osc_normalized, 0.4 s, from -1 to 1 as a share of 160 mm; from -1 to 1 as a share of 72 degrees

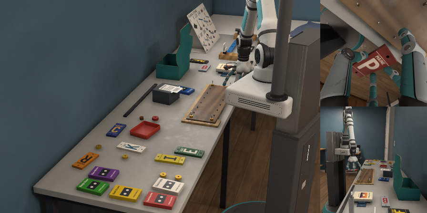R 328 -284 97, 0 0 -100, 0 -100 0, 53, tips 0 -35 147, 90 -29 145, 21 27 146, -21 27 146, -90 -29 145. Base. Camera -731 1904 1078, 54 -73 -42, -81 -59 -1

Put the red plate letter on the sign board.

[0.002, 0.003, 0.000, 0.000, 0.000, 0.000, 0.52, 0.000, 0.007, -0.005, 0.000, 0.000, 0.000, 0.000, 0.000, 0.000, 0.000, 0.000, 0.000, 0.000, 0.000, 0.000, 0.069, 0.673, 0.140]
